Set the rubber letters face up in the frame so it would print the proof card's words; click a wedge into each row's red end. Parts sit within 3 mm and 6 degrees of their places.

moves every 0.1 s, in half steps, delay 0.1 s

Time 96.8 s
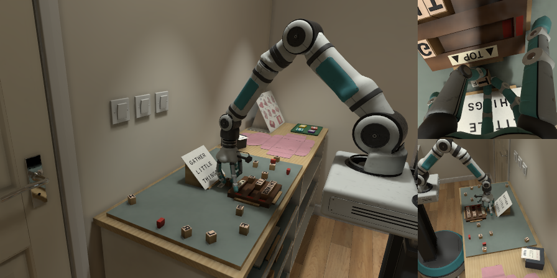C517 R524627521500600500400500510019t500482647i605465636m509513646r489516647l394465634e573487479

R497468439500536500500
R495484413500554500500
R493496395500566500500
R493500387500570500500
R494502393500566500500
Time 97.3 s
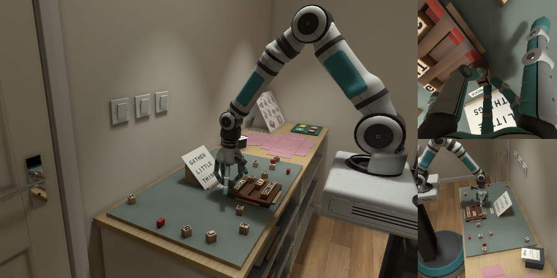C517 R522622500500600501415500553019t500482647i605465636m509513646r489516647l394465635e575479467

R497504406498558500500
R499508431498544500500
R499510459498528500500
R500508480498514500500
R503504493
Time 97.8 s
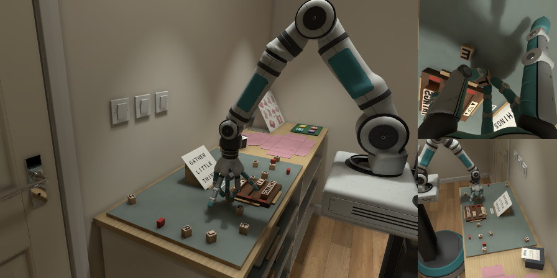C517 R521624481500600501442500582019t500482647i605465636m509513646r489516647l394465635e573477458

hold
hold
hold
R502510500
R502522502
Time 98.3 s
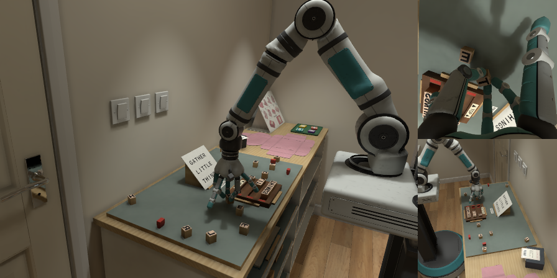C517 R521625480500600500444500583019t500482647i605465636m509513646r489516647l394465635e573477457

R502524502502500500500
R502516502i504499497r501497498
R502508500500500500500
R500504502
hold
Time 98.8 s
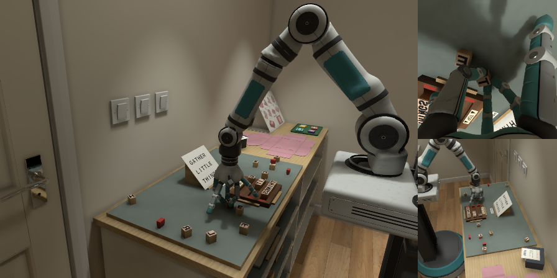C517 R521630480501600500444500583019t500482647i607465634m509513646r489515647l394465635e569480459

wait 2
R502500500t500501499r500498499
Rt500501500r500499500
Rt500499500m500501500r500501500
R504496501m501501500r500501500
R504492501t500498500m501502500r499501500
R502486502m502502500r499501500
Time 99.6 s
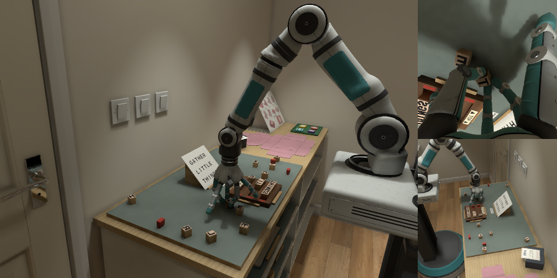C517 R521630480501600500444500583021t500481647i608464633m510514646r489517647l394465635e569480459

R502480500500498500500t500495500m503504500r497504500
R502476500500494500500t500492500i502499498m505507501r495506500l497499497
R504478499502476500500t500492500i503499497m506507501r495506500l495499496
R506482499504454501500i504499497m504506501r497504500l495499496
R506488499506432501500l496499497
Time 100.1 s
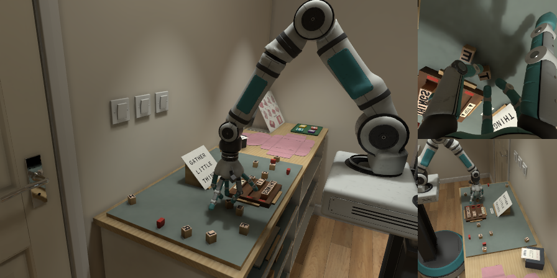C517 R521625480501600502434499575038t500472647i609464633m515521646r484522647l391464632e572477457

R508494498508420500500i503499497
R507496496508414498500
R507498496509414496500
R507498496509414496500i501500499
R508498498509414496500
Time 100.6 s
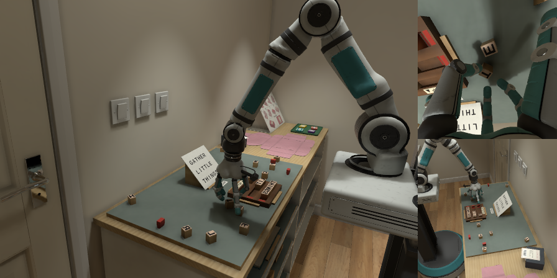C517 R522624479498600509400497507042t500471647i612463630m517523647r483523647l387464629e574475455

R508500498509420494500
R506502499509430494500
R504506499507450494500
R504508499505470497500
hold
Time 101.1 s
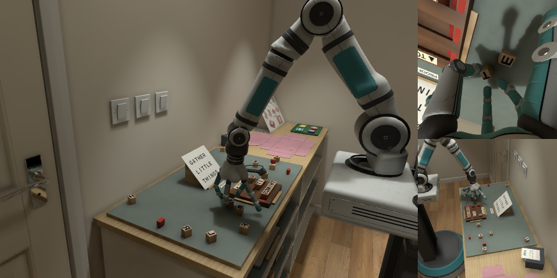C517 R523625479496599515415504448042t500471647i613463629m517523647r483524647l388464629e574475453

R504500499500496500500
hold
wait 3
R502498502
R503498503
hold
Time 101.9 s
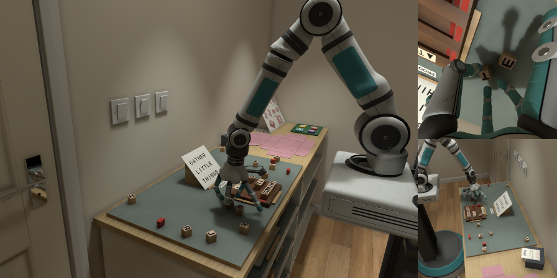C517 R524626478496599515417505445042t500471647i613463629m517523647r483524647l388464629e574475453

hold
hold
R502512502t500505500m498497500r502497500
R500524502t500508500m496494500r504494500
R502522502t500511500m494492500r506492500
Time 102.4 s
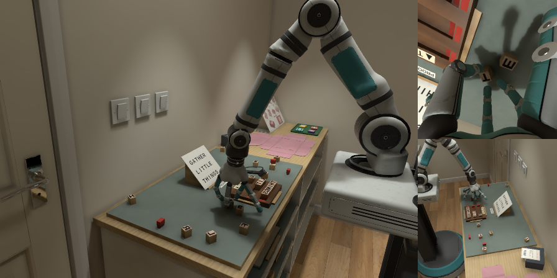C517 R524628479496599515417505445038t500474647i613463629m516522647r484522647l388464629e573476453

R502514502t500507500m494491500r507491500
Rt500507499m497495499r504495499
Rt500503498m499499499r501497498
Rt500505498i498501502m500499499r501496498l502501502
Rt500504498i496501504r502496498l503501503
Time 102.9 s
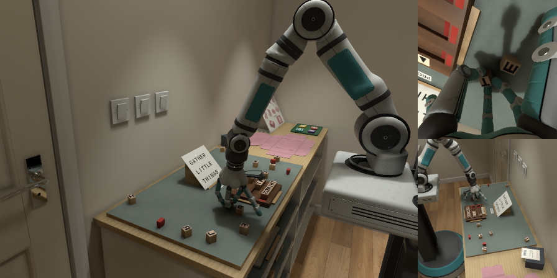C517 R523630479496599515417505445023t500481647i613463629m510514646r488518648l388464630e570478454

R502486502i495502505l504501503
R505474503500504500500
R518468516500514498500i499500501r502495498
R534468533497526497500l502501502
R553472552494542493500
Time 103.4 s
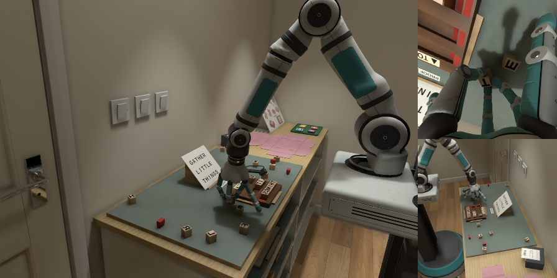C517 R526625481498599515413505451022t500482647i608465633m510513646r488518648l392465633e574475454

R568476567496554491500
R574480576498560490500
R574480576499560488500
R568484567501554487500
R557492555504544489500
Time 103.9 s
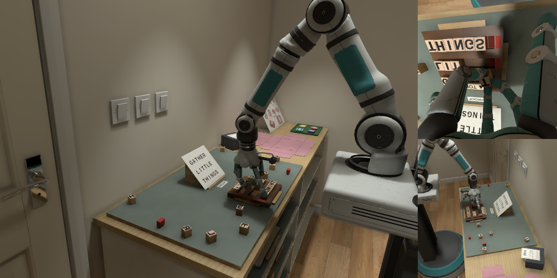C517 R544620500513599509401513499022t500482647i609464633m510513646r488518648l394466635e582473462

R539500536503530493500
R521504522503518495500
R510502508
R504500501
hold
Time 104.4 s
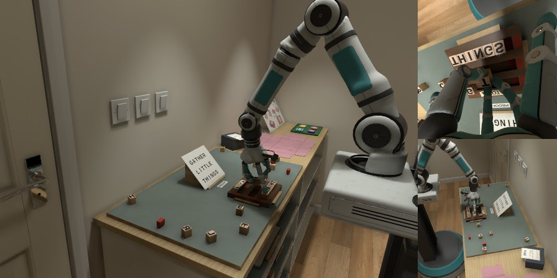C517 R552620507519598508404517520022t500482647i609464633m510513646r488518648l394466635e584474466

hold
hold
R504514501498498500500
R507528503498496500500
R507528503
R502518502500500502500
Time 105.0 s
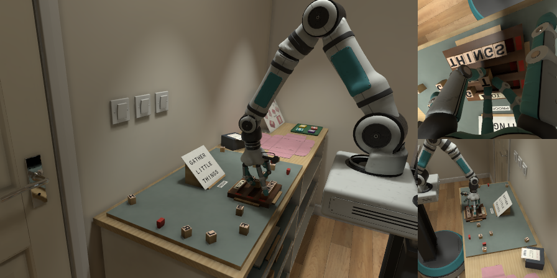C517 R552623507519598507403518518022t500482647i609464633m510513646r488518648l394466635e582476468

R500508500503500503500
R500502500504500507500
R502504500507500511500
R506508499507500513500
R508510498507500511500
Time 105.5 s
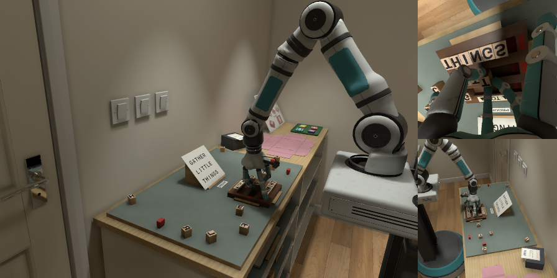C517 R552626507514598510403512518022t500482647i609464633m510513646r488518648l394466635e582476469

R508508498505500511500
R506504501
R505500503
R505500503
hold
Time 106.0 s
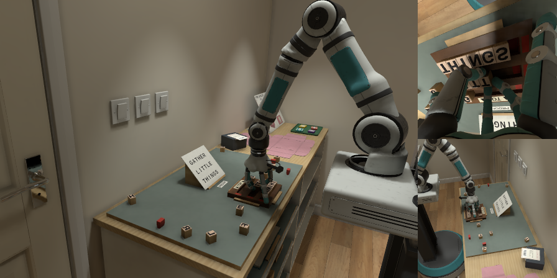C517 R553628507507599513402505519022t500482647i609464633m510513646r488518648l394466635e583475469

hold
R502500500t500502499r501496498
Rt500501500r500498500
Rt500499500r500501500
R502496500m501501500
R502492500t500499500r499501500
R502488500t500499500m501502500r499501500
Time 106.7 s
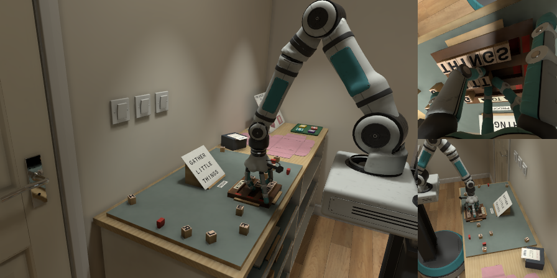C517 R553628507507599513402505519024t500480648i609464633m511514646r488520648l394466635e583475469

R502482500t500497500m502503500r498502500
R499478496500504500500t500493499i501500499m504506500r496504499l498499498
R489478480500516502500t500491499i503499498m506508500r495505499l496498496
R477482460501530506500i503499497m504507501r497503499l495498496
R464490438500548508500t500497500l496499496
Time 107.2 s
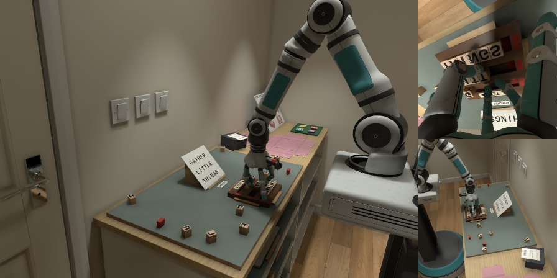C517 R551623505507599513404503527039t500472647i609464632m516520646r484524647l391465633e585473466

R452496423500562510500i503499498r500499500l497499497
R443498412500570510500
R440500407498574511500
R440500405496576511500
R440500405496576511500i501500499
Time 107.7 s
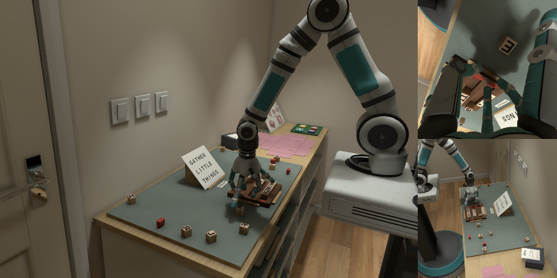C517 R536623482505599510437496578042t500471647i612463630m517523647r483523647l388463629e580472456

R442500404498576511500
R442500404496578509500
R440500405495578507500
R438500405495576507500i502499498
R440500405495576507500
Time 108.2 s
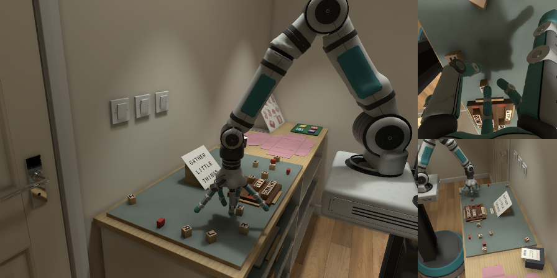C517 R520623456503600505505495600042t500471647i611464631m517523647r483523647l388463629e573474445

R443500408495574507500
R452502421495564505500
R461504437495552503500
R474508459497536503500
R487510478498520502500
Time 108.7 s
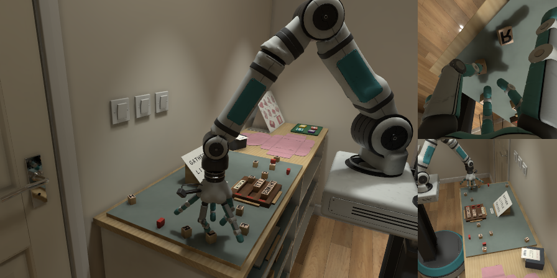C517 R506624434501600501560499580042t500471647i613463629m517523647r483523647l388463629e566479436

R496506491498508502500
hold
hold
hold
R502510502t500502500m499498500r501498500
R502522502t500506500m497495500r503495500
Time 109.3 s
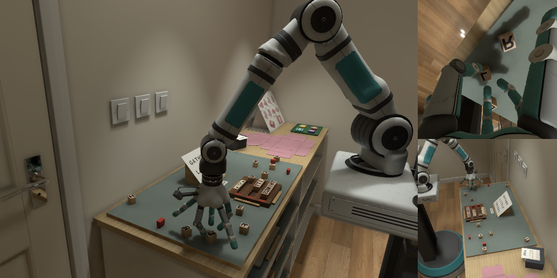C517 R505626432500600500565500576042t500471647i613463629m517523647r483523647l388463629e564480435

R502522502t500509500m495493500r505492500
R502512502t500510500m494491500r507491500
R504504501t500506500m497495500r504495500
Rt500500499m496495499r501499499
Rt500504498i499501501m499499499r502496498l501500501
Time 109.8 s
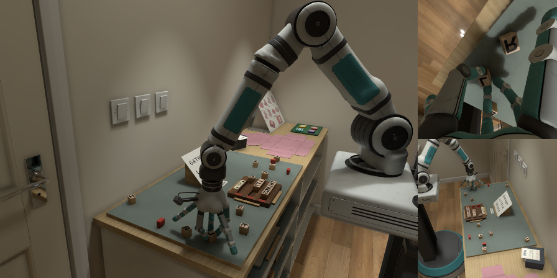C517 R505630432500600500565500576023t500480648i613463629m511515647r488517648l388463629e562482435

R502496502i498501502l503501503
R502482502i497501503m500500499r502496498
R505468503500496500500r502495498l504502504
R515458519500484498500i499500501l504502503
R528458541498466498500
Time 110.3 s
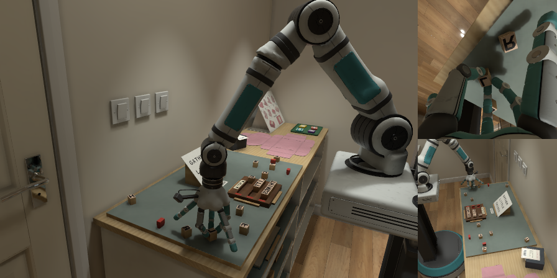C517 R505627432500600500564500577022t500480647i610464632m510513646r488517648l391464632e564481435

R541470565497446497500
R551484581497432497500
R554490586495428497500
R556492586495426497500l501500501
R556494586495426497500
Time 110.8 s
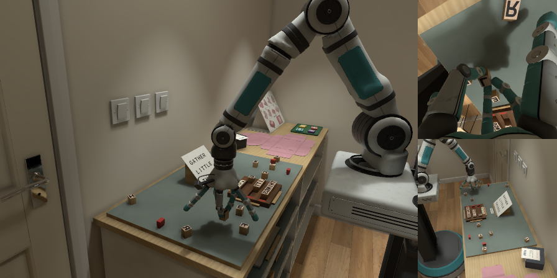C517 R516620450503600498518502598022t500480647i609464632m510513646r488517648l394466634e573474443

R558494587495424497500
R559494589496422499500
R559494589494422499500
R557494590493424497500
R557494590493424497500
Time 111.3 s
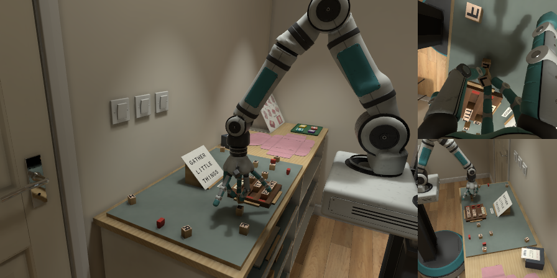C517 R531619474506600495449507586022t500480647i609464632m510513646r488517648l395466635e580472454

R557494590494424499500
R554496584492428500500
R550498575494436499500
R538502559496450499500
R525506537498468500500
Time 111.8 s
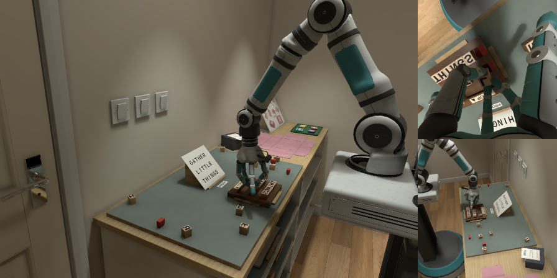C517 R546618497511599493407512535022t500480647i609464632m510513646r488517648l395466635e585473465

R512508518498482500500
hold
hold
hold
hold
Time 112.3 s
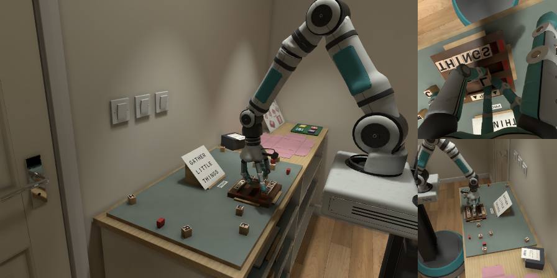C517 R549620502512599493403513519022t500480647i609464632m510513646r488517648l395466635e585474468

R502514502
R503528503502502502500
R502528502
R502516502
R502508500502500502500
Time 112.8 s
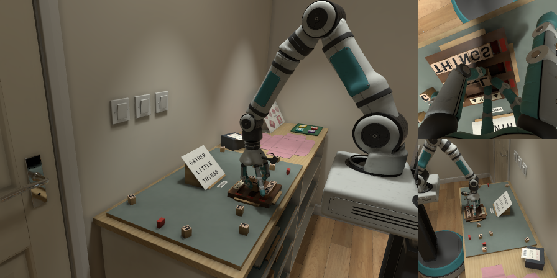C517 R549624502511599494403512520022t500480647i609464632m510513646r488517648l395466635e583476470

R500502502503500505500
R502504500505500511500
R506508499507500513500
R508510498507500513500
R508508498507500511500
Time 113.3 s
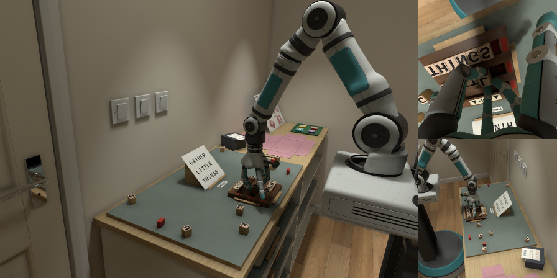C517 R549626503505600498402505521022t500480647i609464632m510513646r488517648l395466635e584475470

R506504501
R507502503
hold
hold
hold
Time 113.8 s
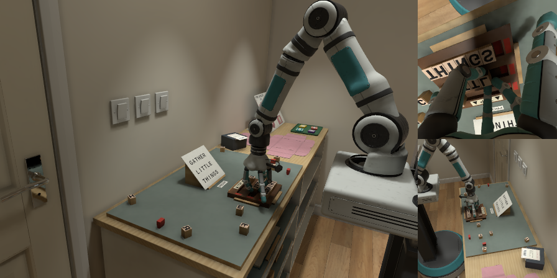C517 R550628503500600501402500521022t500480647i609464632m510513646r489517648l395466635e585475470

Rt500501499r501497499
R502500500t500501500r501500500
R502498500t500499500r500501500
R502496502m501501500r499501500
R502492502t500499500m501502500
R502486500t500498500m501502500r499501500
R502480498500498502500t500495499m503504500r497504499
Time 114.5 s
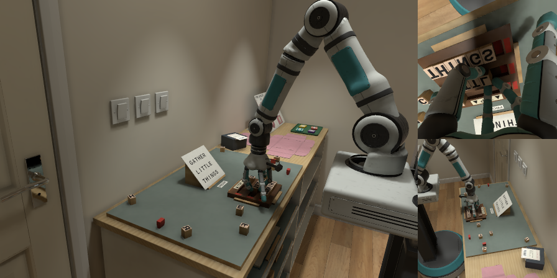C517 R550627503500600501402500521025t500479647i609464632m511514646r488519648l395466635e585475470

R499478496500494502500t500493500i502500498m505507501r495506499l496499497
R495480487500482500500t500494500i503499498m505507501l494498496
R490484474502464500500i503499497r497502500l494498495
R483492459504444499500m502503500r499500499
R476496448506428499500l498499498
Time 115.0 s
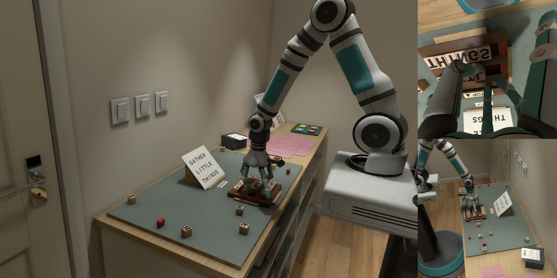C517 R548623499499600502400499500041t500471647i611464631m516522646r483524647l389464631e587472466

R473500443505420497500m501501500
R475500442505418497500
R473500443505418497500l499500499
R473502443505418495500
R474502440505418495500
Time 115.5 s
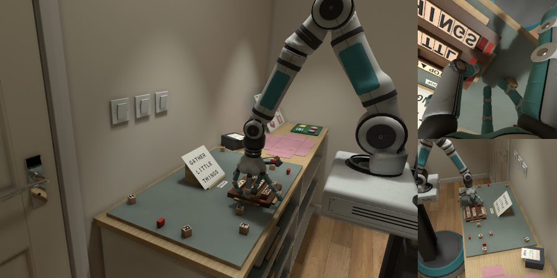C517 R540623483499600508428505431041t500471647i612463630m517523646r483523646l388464629e584471457

R475502442505420495500
R476502450505428495500
R480506457503440495500
R488508472501460496500
R495510485502478498500
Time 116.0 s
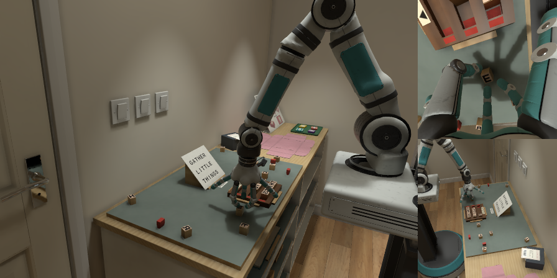C517 R533624470499599512486511402041t500471647i612463630m517523646r483523646l387464629e579471449

R501506494500490500500
hold
hold
hold
R502512502t500503499m499499500r501499500
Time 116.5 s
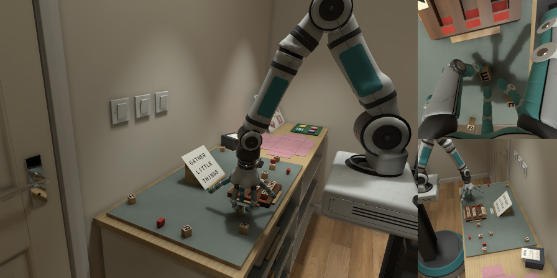C517 R533625468499599512493512401041t500471647i612463630m517523646r483523646l387464629e578472449

R502524502t500506499m497496500r503496500
R502522502t500509499m495494500r505494500
R500512502t500511500m494492500r506492500
R502506502t500507500
Rt500500499i498501501m499499499r501499499l502500502
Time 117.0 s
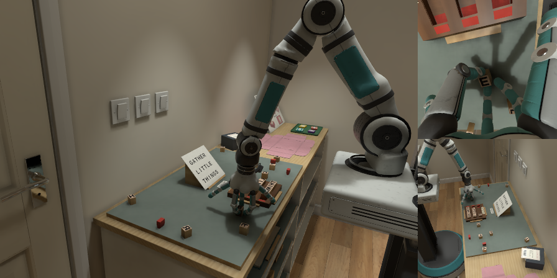C517 R533630469499599512493512401025t500481647i612463630m512517647r488518647l387464629e574475450

Ri496501503r500499498l504501504
R502496502i496501504l505501504
R502486502500502500500t500503499i498501502m499499500r501497499
R505476503500504500500i497501503r501497500l502501502
R508470510498518498500t500503500i499500501l502501502
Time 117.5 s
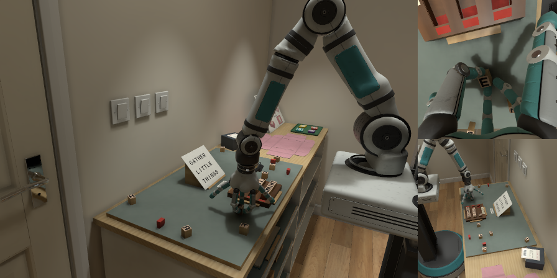C517 R533629469499599512492512401025t500480646i610464632m511516646r488518646l392465633e574474450

R511470522496536499500m500499500
R516476535495556497500l501500500
R520482545495572495500r502496498l501500500
R521486549497580495500
R523488548498582492500
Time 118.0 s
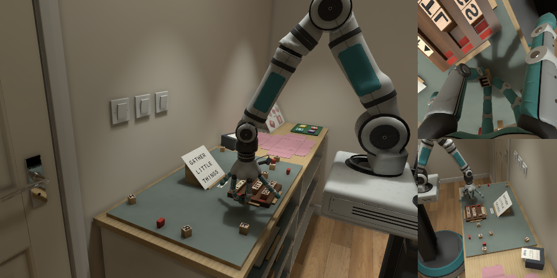C517 R537622477506600507447509416023t500481647i608464633m511515646r488518647l394465635e580472453

R523488548498582490500
R524486550500582490500
R524488550504580489500
R523490548505578487500
R520492545507572486500
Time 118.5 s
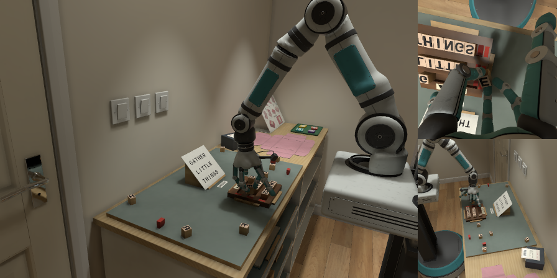C517 R543619490517599498404516477023t500481647i608464633m511515646r488518647l394465635e581473460

R517494537508562488500
R514502526505542493500
R509506514503524495500
hold
hold
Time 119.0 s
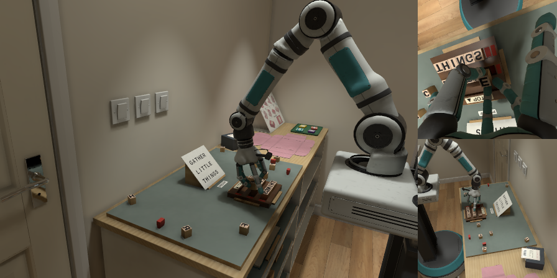C517 R546620497523597493405524519023t500481647i608464633m511515646r488518647l394465635e580476466

hold
hold
R502516502501498504500
R504530501501496506500
R506528501
